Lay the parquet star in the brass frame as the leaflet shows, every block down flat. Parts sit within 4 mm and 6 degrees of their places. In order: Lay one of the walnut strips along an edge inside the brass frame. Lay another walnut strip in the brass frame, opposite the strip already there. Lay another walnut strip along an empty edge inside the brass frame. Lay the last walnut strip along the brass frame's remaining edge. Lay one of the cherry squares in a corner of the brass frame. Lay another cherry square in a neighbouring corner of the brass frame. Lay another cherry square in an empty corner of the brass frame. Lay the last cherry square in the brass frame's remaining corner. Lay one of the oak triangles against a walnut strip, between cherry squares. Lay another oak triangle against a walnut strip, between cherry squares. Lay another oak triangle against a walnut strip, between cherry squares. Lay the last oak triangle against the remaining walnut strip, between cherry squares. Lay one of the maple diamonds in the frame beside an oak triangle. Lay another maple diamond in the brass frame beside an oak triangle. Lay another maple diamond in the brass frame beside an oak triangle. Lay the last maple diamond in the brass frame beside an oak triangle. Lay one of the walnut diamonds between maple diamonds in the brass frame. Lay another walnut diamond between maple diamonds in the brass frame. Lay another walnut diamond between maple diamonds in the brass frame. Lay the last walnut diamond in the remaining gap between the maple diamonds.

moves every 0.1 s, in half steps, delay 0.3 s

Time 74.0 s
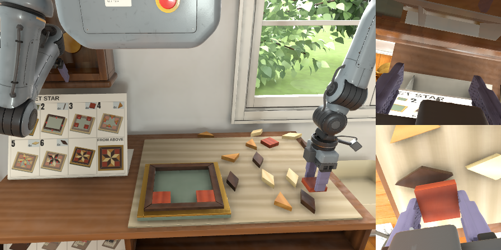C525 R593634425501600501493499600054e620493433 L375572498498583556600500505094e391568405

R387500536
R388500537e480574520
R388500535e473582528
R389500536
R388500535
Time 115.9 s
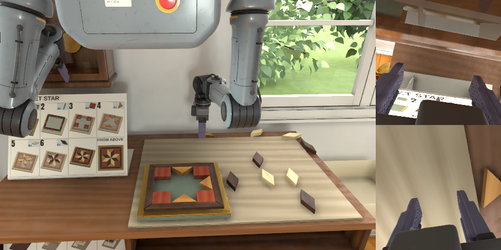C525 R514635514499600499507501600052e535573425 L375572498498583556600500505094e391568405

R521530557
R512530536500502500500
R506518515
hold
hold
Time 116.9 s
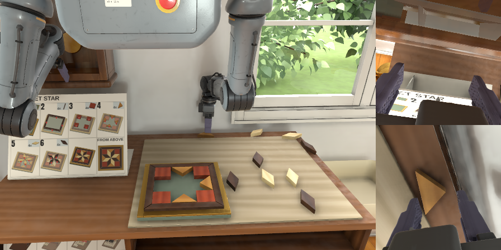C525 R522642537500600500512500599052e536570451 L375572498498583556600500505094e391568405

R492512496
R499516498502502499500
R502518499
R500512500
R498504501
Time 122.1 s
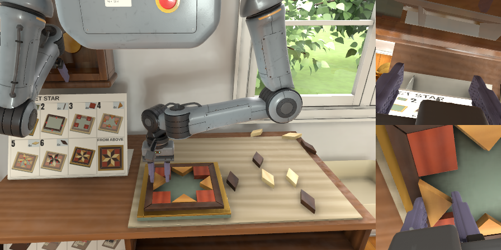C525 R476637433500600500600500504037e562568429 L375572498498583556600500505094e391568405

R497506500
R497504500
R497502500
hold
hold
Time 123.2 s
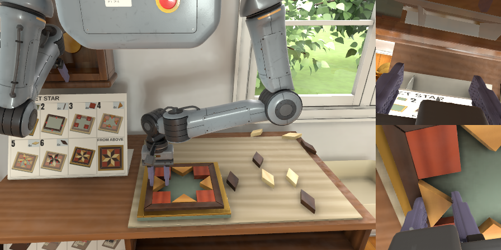C525 R476640433500600500600500505038e561569425 L375572498498583556600500505094e391568405

hold
hold
hold
R500492500
R503482500
R514480502500498500500
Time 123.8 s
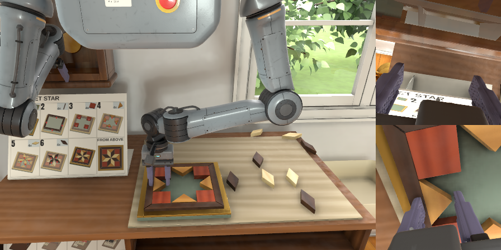C525 R476640433500600500600500505043e561569426 L375572498498583556600500505094e391568405

R529484505500498500509
R555488506500496500500
R577490509500494500500
R597494512500494500500
R605498513500494500500
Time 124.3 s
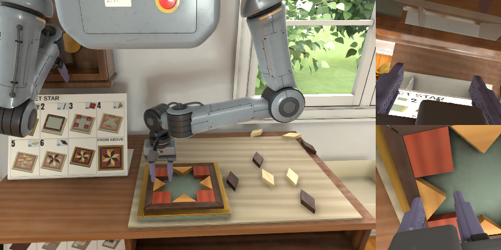C525 R479636434500600500600500505043e565567428 L375571498498583556600500505094e391568405

R600502512500494500500
R591502511500494500500e542436393
R587502512502494499500e524436399
R588500516502494499500e503440398
R588500514500494500500e485444401
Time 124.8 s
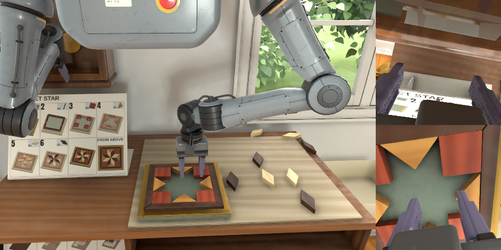C525 R502635436500600500599500511052e584554409 L375572498498583556600500505094e391568405

R594502514502494499500e471454412
R603500517502494499500e466464428
R610500517502494499500
R616500515499492498500
R618500513499492498500
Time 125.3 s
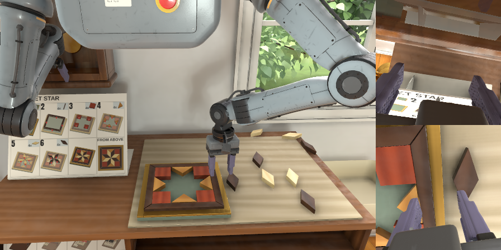C525 R528635440500600500599500517052e583538381 L375572498498583556600500505094e391568405

R616500515500494500500
R618500516500492500500
R618500516499492498500
R610504517499494498500
R596512515500494500500
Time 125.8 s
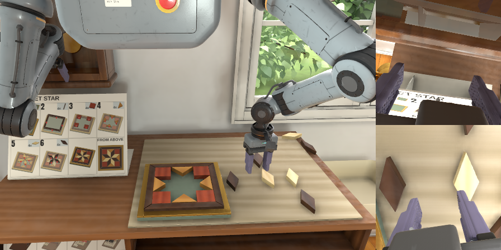C525 R560635444500600501597500524052e583532376 L375571498498583556600500505094e391568405

R580520512500494500500
R554524509
R531520504500498500500
R513510500
hold
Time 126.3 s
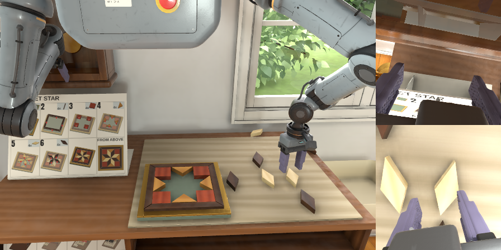C525 R588637448500600500595500530052e593529383 L375572498498583556600500505094e391568405

R500500500
hold
hold
hold
hold
R497500500
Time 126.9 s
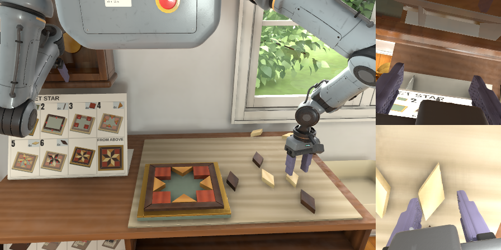C525 R592640449500600500595500531052e594529385 L375572498498583556600500505094e391568405

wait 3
R494504499
R489510498500502500500
R490512500
R493512500499502498500
R496514501
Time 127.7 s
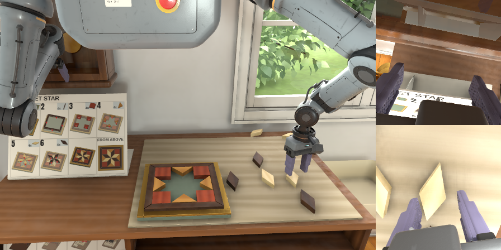C525 R592640449500600500595500531052e594530385 L375572498498583556600500505094e391568405

R498516501
R500512500
R500506500
R500502500
hold
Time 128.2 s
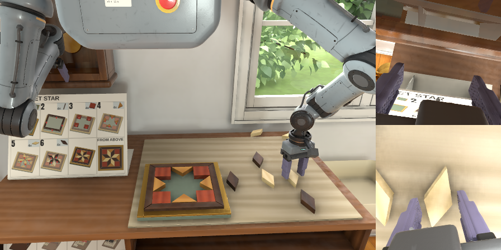C525 R590644449501600500596500529052e592532385 L375572498498583556600500505094e391568405

R500500500502500499477
hold
hold
hold
hold
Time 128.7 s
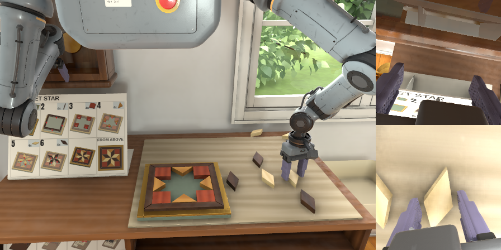C525 R590645449501600500596499529052e592533385 L375572498498583556600500505094e391568405

hold
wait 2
R500478500
R499456498
R488456494498498501500
R471464492498496501500
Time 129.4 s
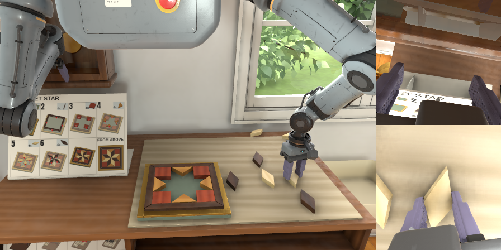C525 R590645448501600500596499529038e592532385 L375572498498583556600500505094e391568405

R445474487500490500500
R422482476500486500500
R403490471500484500500
R390498468500482500500e477498473
R386500466501480502500
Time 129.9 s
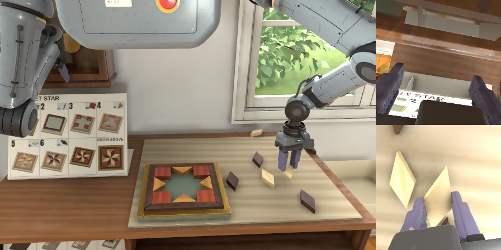C525 R581634446501600500594499535038e592527381 L375572498498583556600500505094e391568405

R386500466501480502500
R385500467500480500500
R386500469500480500500
R395500471501482502500
R408500474501486502500
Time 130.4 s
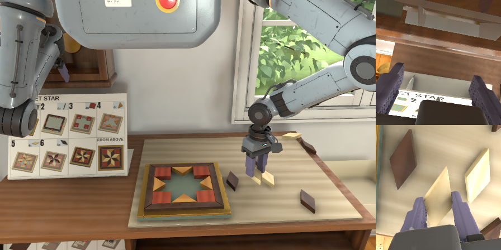C525 R550634437501600500586499551038e586527374 L375572498498583556600500505094e391568405

R413500475500486500500
R415500474500486500500
R417500473500486500500
R417502473500486500500
R417504473499486498500
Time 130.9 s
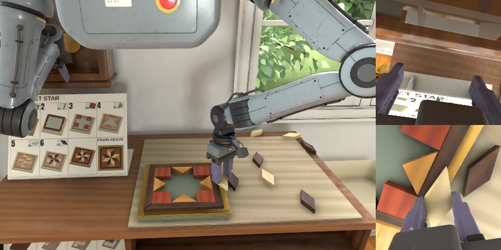C525 R525634430500600500578500563038e587535382 L375572498498583556600500505094e391568405

R432506476499488498500
R454506485499492498500
R478506491
R492508496
R499508498
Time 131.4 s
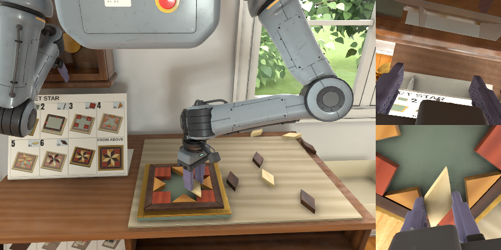C525 R502635423500600500568500574038e576554397 L375571498497583556600500505094e391568405

hold
hold
hold
hold
R498488501
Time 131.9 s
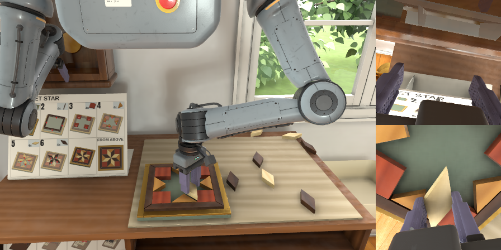C525 R501636422501600500567500574038e573557397 L375572498498583556600500505094e391568405

R501478502
R514484499
R532496493
R557498489
R582496488501500502500
R602496486
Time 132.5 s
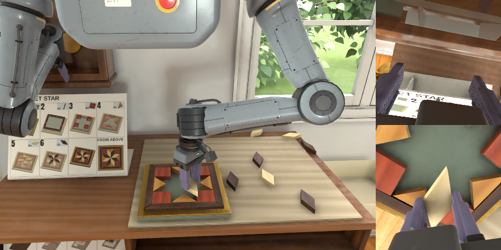C525 R502633422501600500567500574038e573557398 L375571498498583556600500505094e391568405

R612500483
R605512483500498503500
R589526485
R564536489
R540536493
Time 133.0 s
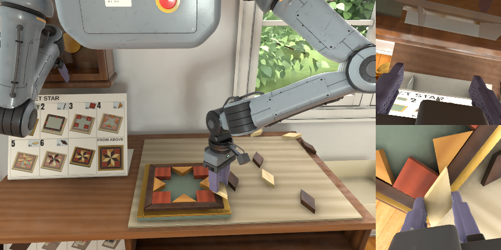C525 R525633418501600500568499574038e598535397 L375572498498583556600500505094e391568405

R518524497
hold
R501500502
hold
R500502500
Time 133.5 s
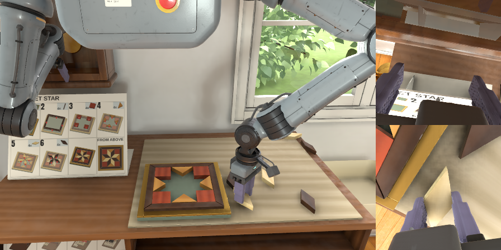C525 R541641416500600500567500574038e606525402 L375572498498583556600500505094e391568405

R499512498
R499520498
R498518501
R500514500500500500513
hold
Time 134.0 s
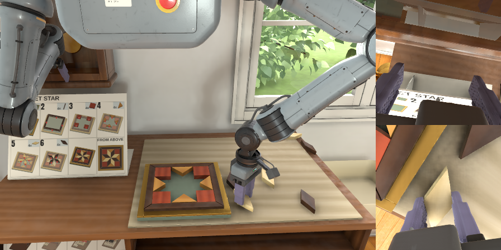C525 R541643416500600500567500574038e606526401 L375572498498583556600500505094e391568405

hold
hold
hold
hold
hold
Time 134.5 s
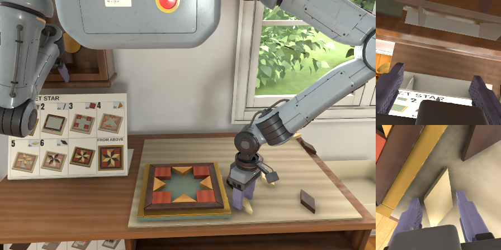C525 R541645416500600500567500574051e604528401 L375572498498583556600500505094e391568405

hold
R501460502
R498426501
R490442497500494500500
R475472494500486500460
R450488490500476500460
R432494489500468500460
R418496484502458499500
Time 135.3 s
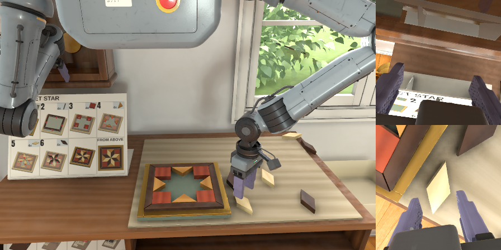C525 R540634416500600500566500576051e608522403 L375572498498583556600500505094e391568405

R406498481502452499465
R400500480500450500500
R403504481500450500500
R415512484502454499500
R426518486500460497500
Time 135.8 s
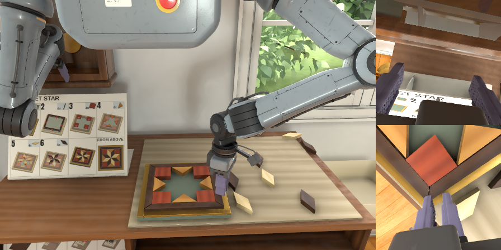C525 R521632412499600500537500593011e594537394 L375572498498583556600500505094e391568405

R447522490499472498500
R468522494500482500500
R488514497
hold
R500506500
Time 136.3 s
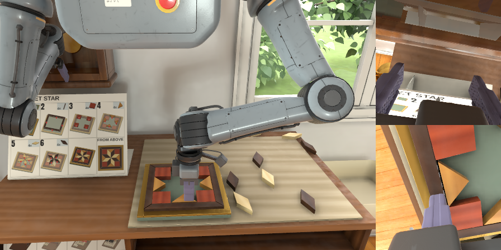C525 R499635408500600500500500600000e572554391 L375571498498583556600500505094e391568405

R501514502
R501514502
R500512500
R499506498
R497506500
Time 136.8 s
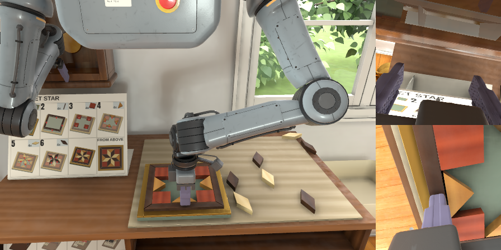C525 R497639407500600500495500600000e570555392 L375572498498583556600500505094e391568405

R494506499
R493506500
hold
R494504499
R496496501
